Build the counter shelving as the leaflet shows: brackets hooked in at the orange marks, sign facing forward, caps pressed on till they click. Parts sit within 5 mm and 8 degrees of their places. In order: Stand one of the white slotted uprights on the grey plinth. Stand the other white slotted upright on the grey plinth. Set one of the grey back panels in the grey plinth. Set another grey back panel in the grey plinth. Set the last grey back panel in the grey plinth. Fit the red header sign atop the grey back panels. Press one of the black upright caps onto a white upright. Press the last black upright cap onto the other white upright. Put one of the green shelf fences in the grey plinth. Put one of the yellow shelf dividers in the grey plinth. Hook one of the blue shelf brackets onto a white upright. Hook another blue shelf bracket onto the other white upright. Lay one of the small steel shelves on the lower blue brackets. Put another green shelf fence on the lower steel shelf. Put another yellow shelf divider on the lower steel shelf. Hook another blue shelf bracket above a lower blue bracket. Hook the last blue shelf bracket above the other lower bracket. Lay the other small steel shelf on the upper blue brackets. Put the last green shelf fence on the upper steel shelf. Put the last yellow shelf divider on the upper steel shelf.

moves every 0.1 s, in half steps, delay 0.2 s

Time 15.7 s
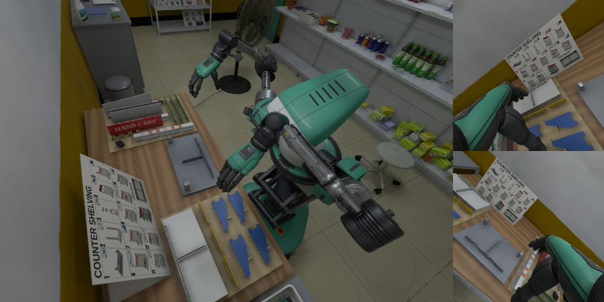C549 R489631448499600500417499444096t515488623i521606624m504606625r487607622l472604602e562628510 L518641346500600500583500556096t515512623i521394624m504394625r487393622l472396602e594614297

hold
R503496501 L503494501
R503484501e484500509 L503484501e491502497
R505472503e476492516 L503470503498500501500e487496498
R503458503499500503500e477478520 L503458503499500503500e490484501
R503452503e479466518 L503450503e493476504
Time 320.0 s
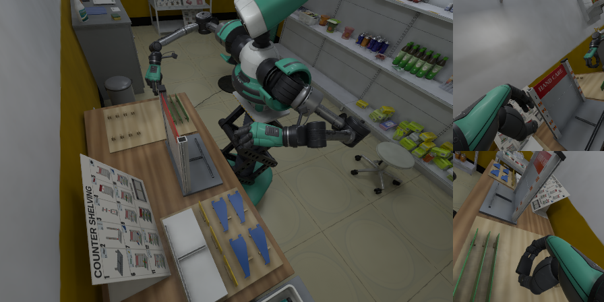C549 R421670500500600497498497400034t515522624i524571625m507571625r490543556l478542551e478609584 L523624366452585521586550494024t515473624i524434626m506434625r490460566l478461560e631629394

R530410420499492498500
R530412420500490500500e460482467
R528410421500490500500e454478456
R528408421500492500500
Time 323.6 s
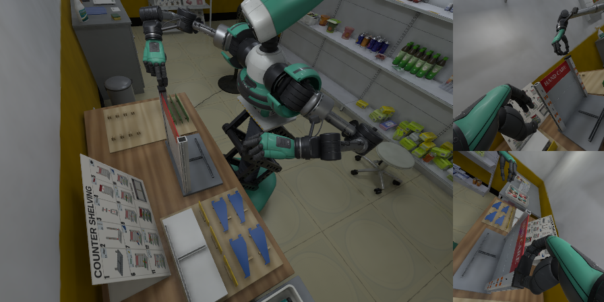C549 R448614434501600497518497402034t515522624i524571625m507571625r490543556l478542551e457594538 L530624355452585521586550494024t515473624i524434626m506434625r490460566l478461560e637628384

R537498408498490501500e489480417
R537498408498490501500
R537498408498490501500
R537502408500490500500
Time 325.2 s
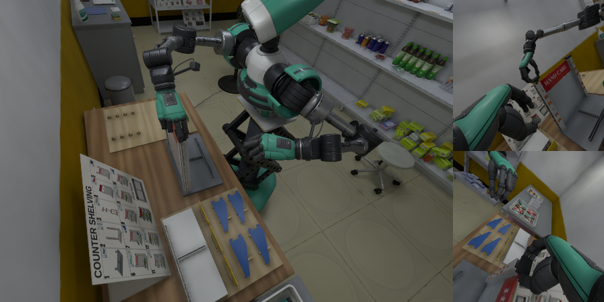C549 R473620370502600497540497408034t515522624i524571625m507571625r490543556l478542551e464590475 L530624355452585521586550494024t515473624i524434626m506434625r490460566l478461560e637628384

hold
hold
R506496498
R509492495
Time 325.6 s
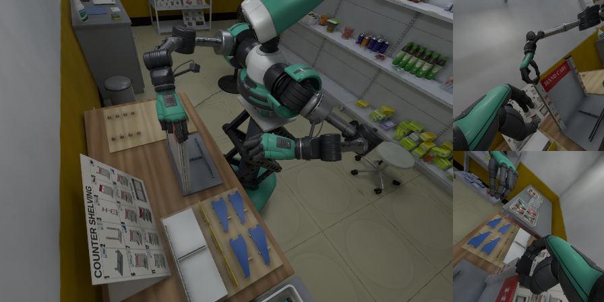C549 R473621371502600497540496408034t515522624i524571625m507571625r490543556l478542551e463591475 L530624355452585521586550494024t515473624i524434626m506434625r490460566l478461560e637628384

R509492495
hold
hold
hold
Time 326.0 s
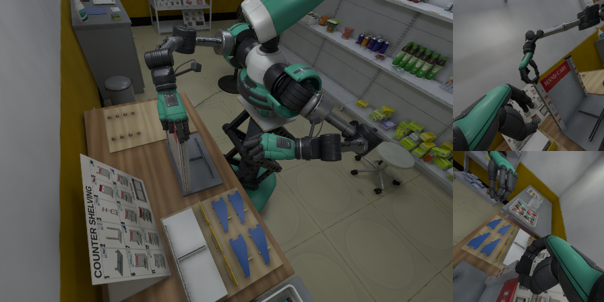C549 R474620370502600497540496408034t515522624i524571625m507571625r490543556l478542551e464591474 L530624355452585521586550494024t515473624i524434626m506434625r490460566l478461560e637628384

R501508502
R503514503
R503518501
R500514500t506537486m498482494
R498512501
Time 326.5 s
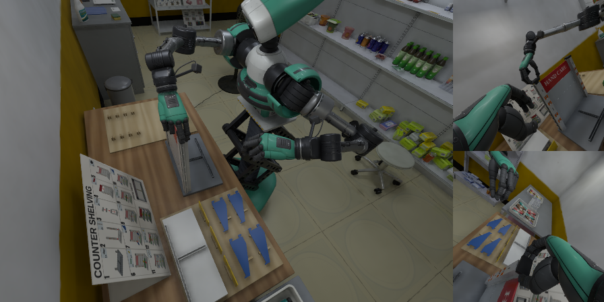C549 R474621370502600497540496408034t515522624i524571625m507571625r490543556l478542551e464591474 L530624355452585521586550494024t515473624i524434626m506434625r490460566l478461560e637628384

hold
hold
R498500501
R500490500
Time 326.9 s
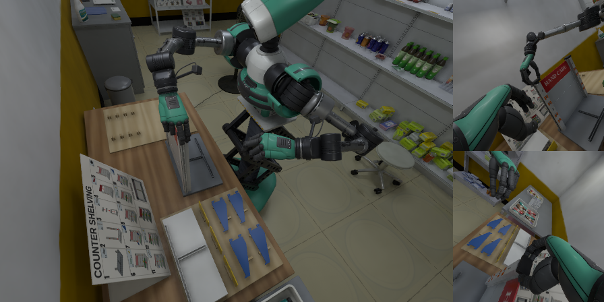C549 R475622370502600496540496408034t516523624i524571625m506571625r490543556l478542551e463592475 L530624355452585521586550494024t515473624i524434626m506434625r490460566l478461560e637628384

R500490500
R500492500
Rt502536486m500484494
hold
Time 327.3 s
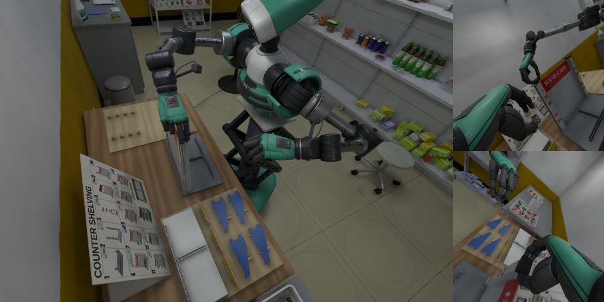C549 R474621370502600497540496408034t518522624i524571625m506570625r490543556l478542551e464591474 L530624355452585521586550494024t515473624i524434626m506434625r490460566l478461560e637628384

hold
R499498498499496498500
R497496499499490496500
R497496499498488494500t501536486
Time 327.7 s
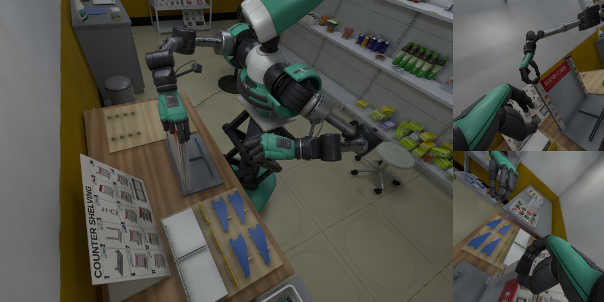C549 R474621370502600497540496408034t518522624i524571625m506570625r490543556l478542551e464591474 L530624355452585521586550494024t515473624i524434626m506434625r490460566l478461560e637628384

R498496501498488494500
R498498501501490496500e506496494
R498498501501490496500
R499496498
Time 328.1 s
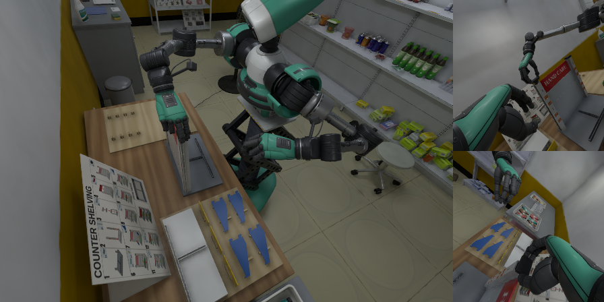C549 R474620370506600496547494412034t516522624i524571625m506571625r490543556l478542551e464593473 L530624355452585521586550494024t515473624i524434626m506434625r490460566l478461560e637628384

hold
hold
hold
R501500502499504504500
